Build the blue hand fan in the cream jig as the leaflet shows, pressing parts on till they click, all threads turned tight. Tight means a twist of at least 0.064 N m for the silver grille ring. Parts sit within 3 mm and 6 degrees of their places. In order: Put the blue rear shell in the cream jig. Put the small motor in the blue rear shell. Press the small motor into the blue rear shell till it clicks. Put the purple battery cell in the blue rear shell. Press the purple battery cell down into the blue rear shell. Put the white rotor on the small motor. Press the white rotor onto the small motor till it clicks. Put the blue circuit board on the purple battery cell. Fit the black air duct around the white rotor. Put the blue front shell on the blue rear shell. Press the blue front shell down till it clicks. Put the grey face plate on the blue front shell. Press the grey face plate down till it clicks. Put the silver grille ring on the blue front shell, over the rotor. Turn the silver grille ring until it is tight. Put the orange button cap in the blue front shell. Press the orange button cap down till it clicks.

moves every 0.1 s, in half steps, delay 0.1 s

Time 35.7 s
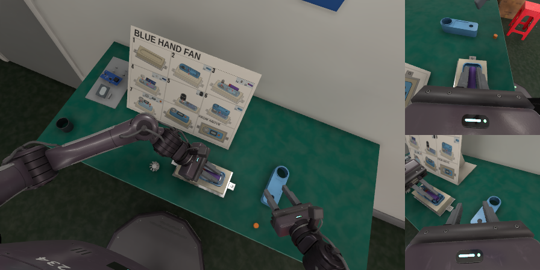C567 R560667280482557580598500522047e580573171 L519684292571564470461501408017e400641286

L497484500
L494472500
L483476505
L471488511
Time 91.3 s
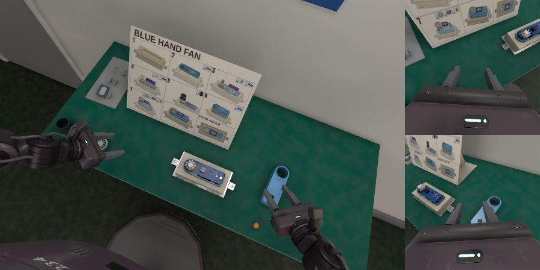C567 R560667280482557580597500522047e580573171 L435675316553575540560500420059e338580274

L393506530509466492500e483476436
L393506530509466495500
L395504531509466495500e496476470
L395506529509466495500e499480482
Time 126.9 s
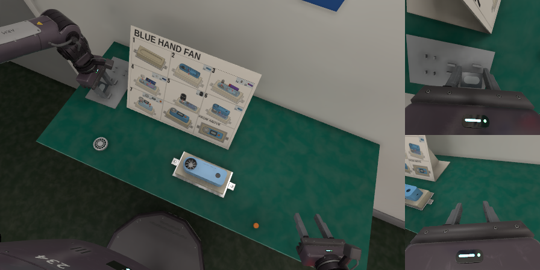C567 R581667261503557582600500496049e573565161 L416687374515599497475500403050e379586315

L529446461499486496500
L542460443499480493500
L553470428499474493500
L560474421499470490500e461494476
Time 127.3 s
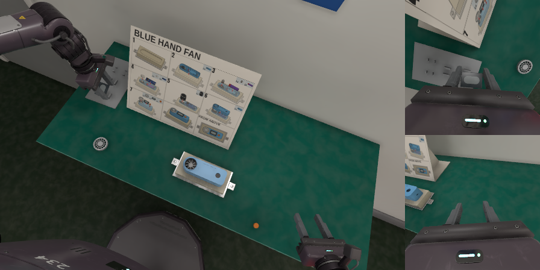C567 R581667261503557582600500496049e573565161 L423677365518598498487501401050e370581311

L563474418499470490500
L564474417499470490500
L564474419500470492500
L564474419500468492500
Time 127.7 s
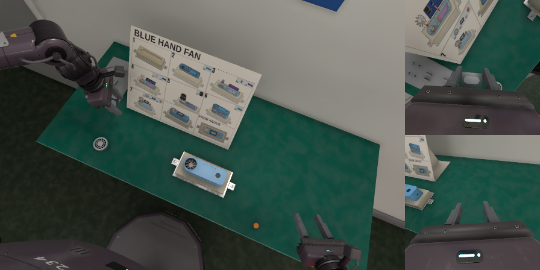C567 R581667261503557582600500496049e573565161 L437671347525597503510501401050e362581306

L567476422502468490500
L570480425502468490500
L575482428502466490500
L579486433503466489500e543504531
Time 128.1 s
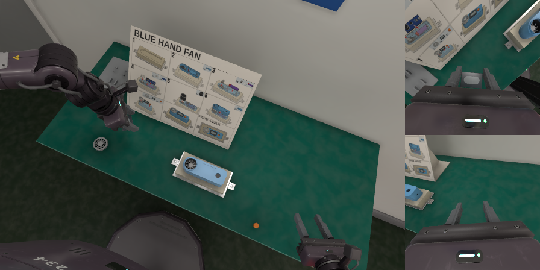C567 R581667261503557582600500496049e573565161 L453666330529595511534501406050e362582305

L582488438504466490500
L583490443504464490500
L586496448506464492500
L587498455506464492500
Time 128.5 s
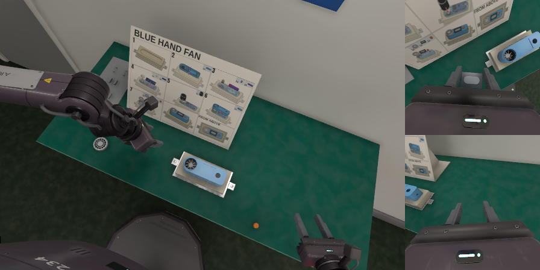C567 R581667261503557582600500496049e573565161 L472664317532592523558500418050e375584314

L590500458506464492500
L590502461507464493500e661498521
L589504463507464493500e672468504
L587504464507466493500e672454483
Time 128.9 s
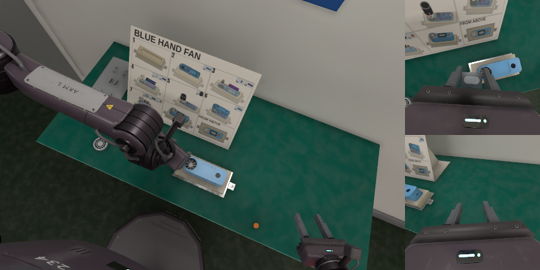C567 R581667261503557582600500496049e573565161 L492665309529589536578501437050e406587321

L580504465507468496500e661456466
L569504471507470496500e636464451
L550514477506478494500e602474456
L530528485503486497500e566486462
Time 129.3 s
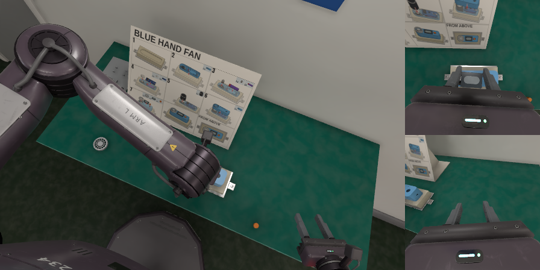C567 R581667261503557582600501496049e572565161 L509666302522586547590501457050e441577314

L514530492e543492476
L502528496e524492485
L499520499e512496492
L497510497
